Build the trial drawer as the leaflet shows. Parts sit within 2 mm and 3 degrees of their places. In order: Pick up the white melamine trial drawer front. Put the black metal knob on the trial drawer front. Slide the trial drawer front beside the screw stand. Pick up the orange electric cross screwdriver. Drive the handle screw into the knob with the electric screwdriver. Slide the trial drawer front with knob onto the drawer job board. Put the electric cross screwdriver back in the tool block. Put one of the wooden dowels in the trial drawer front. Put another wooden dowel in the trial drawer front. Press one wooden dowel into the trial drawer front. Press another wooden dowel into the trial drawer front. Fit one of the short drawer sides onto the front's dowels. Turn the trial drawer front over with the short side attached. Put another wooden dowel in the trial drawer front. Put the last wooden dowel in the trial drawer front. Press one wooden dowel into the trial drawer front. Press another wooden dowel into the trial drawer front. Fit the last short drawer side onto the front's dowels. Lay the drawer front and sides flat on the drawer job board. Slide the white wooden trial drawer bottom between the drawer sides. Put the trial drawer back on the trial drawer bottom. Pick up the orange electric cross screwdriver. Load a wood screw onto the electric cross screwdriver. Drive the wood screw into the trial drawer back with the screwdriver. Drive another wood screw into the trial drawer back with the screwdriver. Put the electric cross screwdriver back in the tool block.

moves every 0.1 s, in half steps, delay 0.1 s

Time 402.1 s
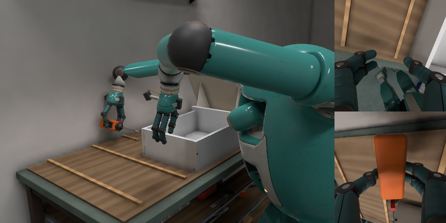C514 R433598579479595475563533571035t500476645i512528646m488528646e520533589 L497578485490597523548484587050t500534645i512467646m488467646e511509395

R503524498 L520504607499520518500
L520506607497518520500e510490610
L519506606497518520500e518490611
L517504600497516520500
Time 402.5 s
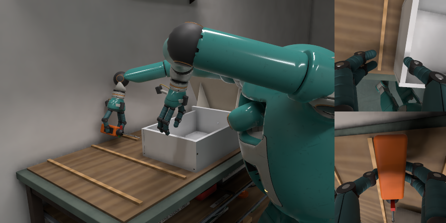C514 R434603578479595475563533571035t500476645i512528646m488528646e520534589 L502579509481595523561493579050t500534645i512467646m488467646e511508419

L511502562498510514500
L504500519
hold
hold
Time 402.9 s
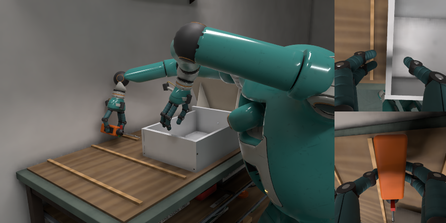C514 R434603579479595475563533571035t500476645i512528646m488528646e520534589 L503580520475594523566499575050t500534645i512467646m488467646e514507434

hold
R501498502
R502498503
R502496503
